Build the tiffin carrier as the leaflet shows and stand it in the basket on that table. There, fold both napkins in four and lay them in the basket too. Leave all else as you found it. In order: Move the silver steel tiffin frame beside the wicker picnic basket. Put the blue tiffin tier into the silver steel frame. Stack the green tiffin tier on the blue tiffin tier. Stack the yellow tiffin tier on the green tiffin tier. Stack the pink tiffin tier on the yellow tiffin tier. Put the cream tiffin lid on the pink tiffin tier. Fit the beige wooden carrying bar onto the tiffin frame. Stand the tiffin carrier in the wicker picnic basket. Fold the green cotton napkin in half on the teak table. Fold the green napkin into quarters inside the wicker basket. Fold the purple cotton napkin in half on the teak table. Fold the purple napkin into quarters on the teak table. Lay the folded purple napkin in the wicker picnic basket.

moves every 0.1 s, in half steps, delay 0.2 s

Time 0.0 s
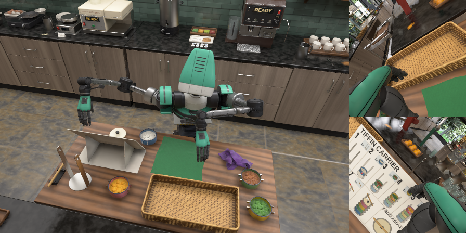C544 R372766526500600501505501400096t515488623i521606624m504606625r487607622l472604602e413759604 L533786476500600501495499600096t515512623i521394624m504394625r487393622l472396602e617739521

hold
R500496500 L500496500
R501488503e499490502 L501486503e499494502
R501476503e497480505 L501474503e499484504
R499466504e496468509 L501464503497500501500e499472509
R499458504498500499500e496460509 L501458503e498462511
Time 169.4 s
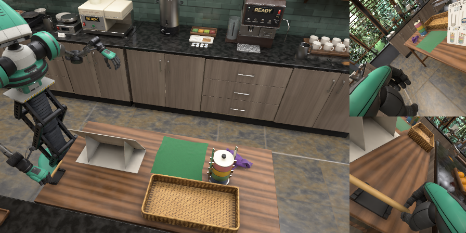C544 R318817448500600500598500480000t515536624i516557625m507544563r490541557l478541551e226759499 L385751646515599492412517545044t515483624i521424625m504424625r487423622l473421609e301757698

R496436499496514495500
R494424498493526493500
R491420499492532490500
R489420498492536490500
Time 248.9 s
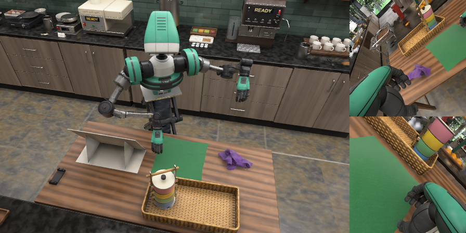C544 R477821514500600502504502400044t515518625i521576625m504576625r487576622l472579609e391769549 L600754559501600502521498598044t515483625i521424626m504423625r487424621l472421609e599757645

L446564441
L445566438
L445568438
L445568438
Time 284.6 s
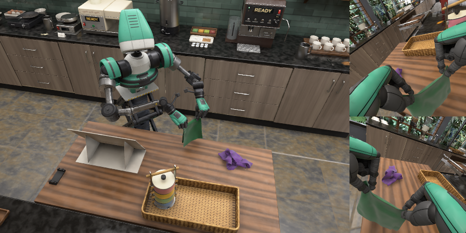C544 R517784530528596510569488428000t514538626i517552626m507545563r490543556l478542550e403760531 L539784545481596478455512589000t513464625i518450625m506455563r490457556l478458551e538778654

hold
hold
Lt503488497
B501501499
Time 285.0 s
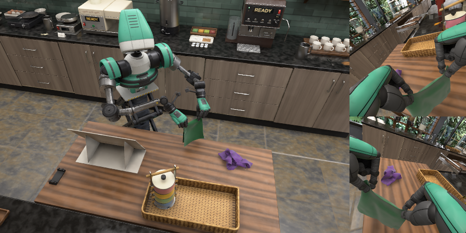C544 R517784530528596510568488427000t514538626i517553626m507545563r490543556l478542550e404759531 L539784545480595477456512589000t513463624i517449625m506455563r490457556l478458551e538778654

B503505495
Rt502514495 B507512489
B511519482
L506502502 B516526476
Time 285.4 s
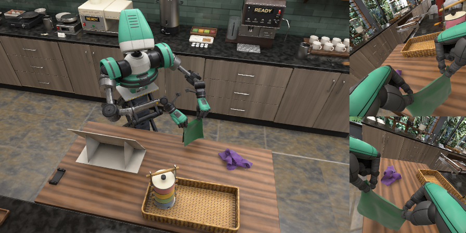C544 R517784529528595510567488427000t514538626i516553626m507545563r490543556l478542550e405759531 L539784544480595478457512590000t513463625i517449626m506455563r490457556l478458551e540778653

B520532470
B523538464
B527543458
B530548454
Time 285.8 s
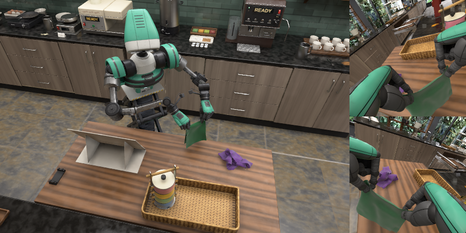C544 R523784524529596508561488422000t514538625i516552626m507545563r490543556l478542550e411759534 L546784536479595479464512592000t513463625i517449626m506455563r490457556l478458551e557778644

B533552450
B536556447
B538559444
B539561442
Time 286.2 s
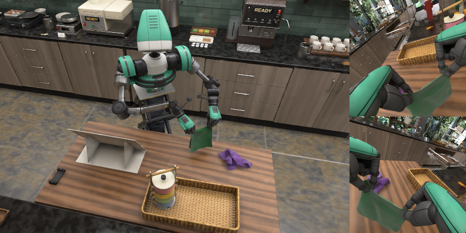C544 R531784512529596504550488414000t514538625i516552626m507545563r490543556l478542550e422759538 L556784521476595482477512597000t513463625i517449626m506455563r490457556l478458551e582778626

B540562440
B541562440
B541562440
B540561441
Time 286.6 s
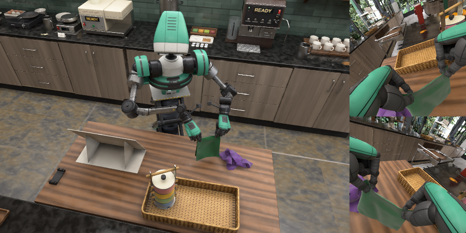C544 R540784496529596499535488407000t514538625i516552626m507545563r490543556l478542550e437759540 L565784501473595487494512599000t513463625i517449626m506455563r490457556l478458551e609778599

B538559443
B536557445
B535554448
B532550452
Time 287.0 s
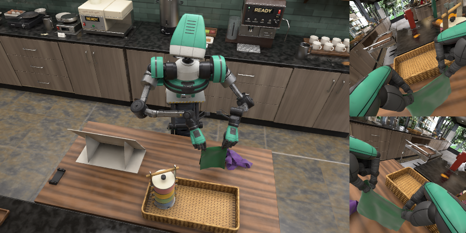C544 R545784478529596494519488402000t514538625i516552626m507545563r490543556l478542550e450759540 L571784479471595491510512599000t513463625i517449626m506455563r490457556l478458551e630778569

B529545457
B525541462
R496498502 B521535467
B517529473
